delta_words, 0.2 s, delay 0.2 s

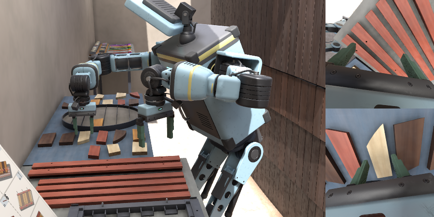R -345 547 1626, 0 100 0, -99 0 -11, 55. L -30 451 1247, 0 100 0, -75 0 -66, 110. Base. Camera 583, 0 27 96, 100 2 0

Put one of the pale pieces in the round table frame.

R left 2 down 14 away 2 tipaway 0 L right 0
